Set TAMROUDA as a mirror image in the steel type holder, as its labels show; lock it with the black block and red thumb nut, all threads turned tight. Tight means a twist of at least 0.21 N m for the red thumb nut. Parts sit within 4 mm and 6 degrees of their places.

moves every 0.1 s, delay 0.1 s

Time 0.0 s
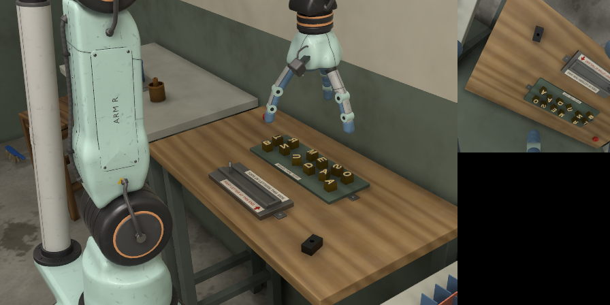C529 R531607477501600500443500582142t500418647i571541647m429541647e455532435

hold
B500501500
B500503500
B501506500
B501509499
B502511499
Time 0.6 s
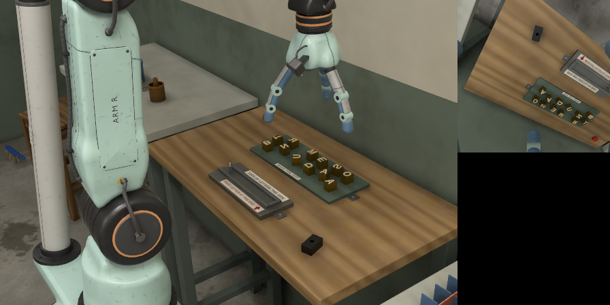C529 R530607478501600500443500582142t500418647i571541647m429541647e454532437

B502514499
B502517499
B502520499
B503523499
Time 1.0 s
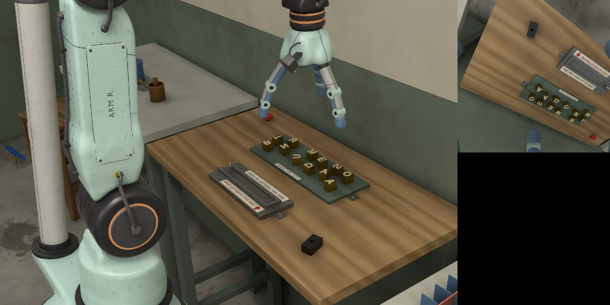C529 R527607484501600500444500583142t500418647i571541647m429541647e451532444

B503524498
B503526498
B504529498
B504531498
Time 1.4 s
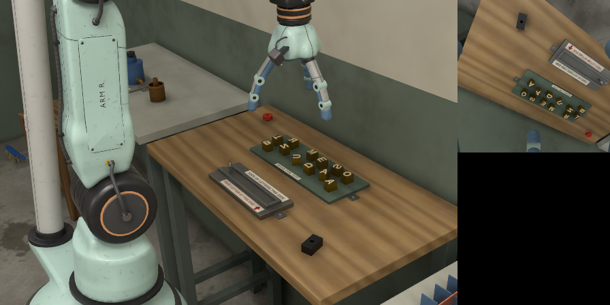C529 R522607493501600500444500583142t500418647i571541647m429541647e446532454

B504532498
B504534498
B505536498
B505536498
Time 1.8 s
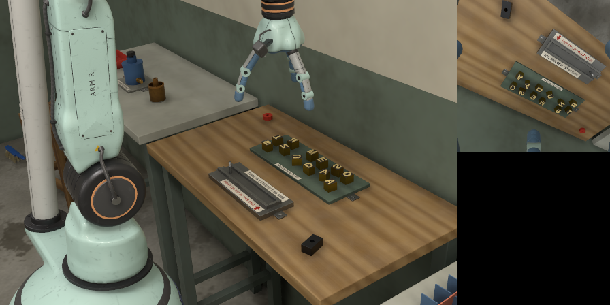C529 R516607506501600500444500583142t500418647i571541647m429541647e439532467

B505538498
B505539497
B505539497
B505539497
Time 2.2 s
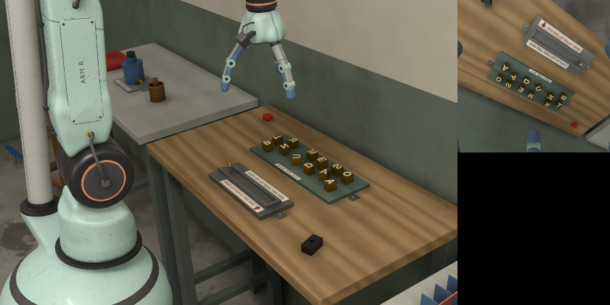C529 R509607520501600500445500584142t500418647i571541647m429541647e431532482

B505540498
B505540498
B505540498
B505539497
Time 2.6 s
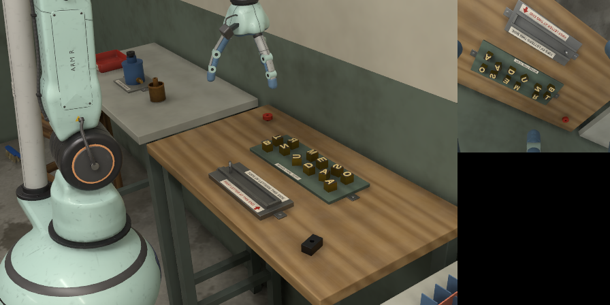C529 R502607534501600500446500584142t500418647i571541647m429541647e426532494

B505538497
B505537498
B504536498
B504535498
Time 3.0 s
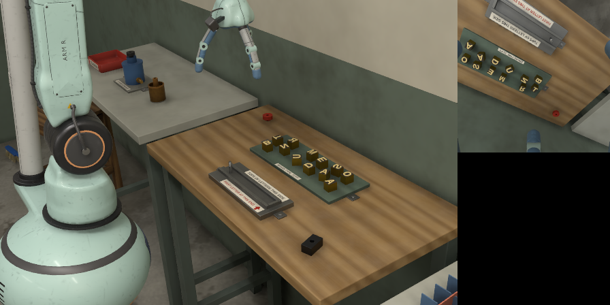C529 R494607550501600500446500584142t500418647i571541647m429541647e416532513

B504534498
B504532498
B504529498
B504527498
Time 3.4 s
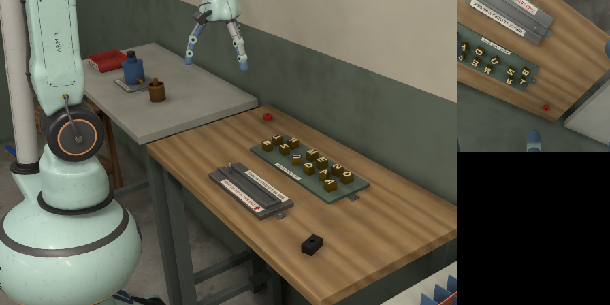C529 R489607562501600500447500585142t500418647i571541647m429541647e412532523

B504526498
B503524498
B502522499
B502519499
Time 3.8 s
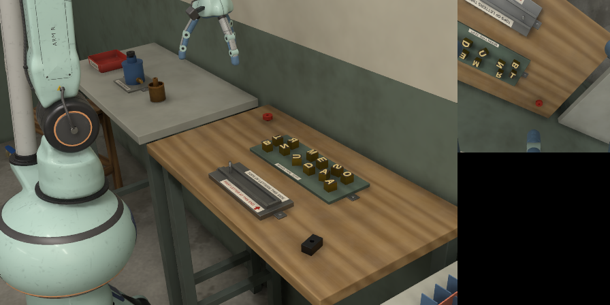C529 R484607572501600500447500585142t500418647i571541647m429541647e407532533

B502516499
B502513499
B502510499
B501508499
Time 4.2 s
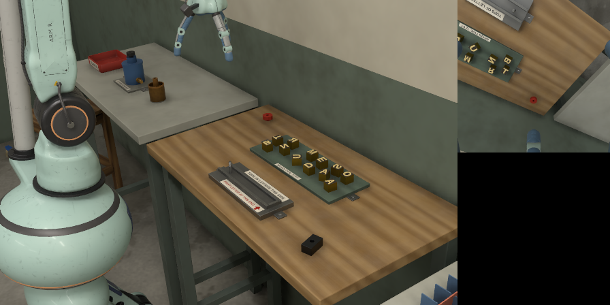C529 R481607578501600500448500585142t500418647i571541647m429541647e404532540

B500505500
hold
hold
hold
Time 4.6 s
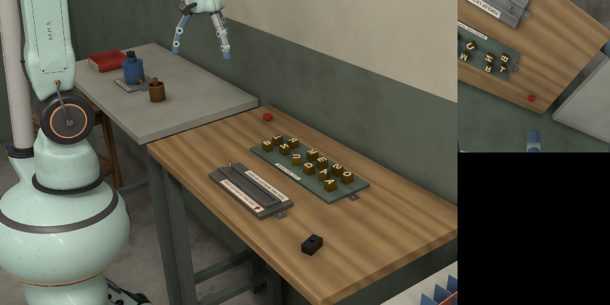C529 R480607580501600500448500585142t500418647i571541647m429541647e403532542

hold
hold
R501500501t500504500i496498500m504498500
R503500501t500512500i490494500m510494500
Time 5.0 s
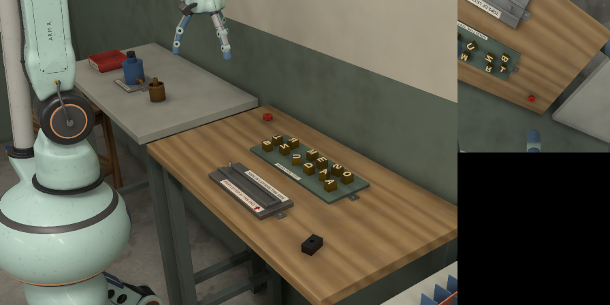C529 R480607580501600500448500585142t500418647i571541647m429541647e403532542

R505501502500501500500i490494500m510494500
R507503503t500510499i491495499m509495499
R509506504500501500500t500507500i491495500m509495500
R511509505500501500500t500505500i490495500m510495500
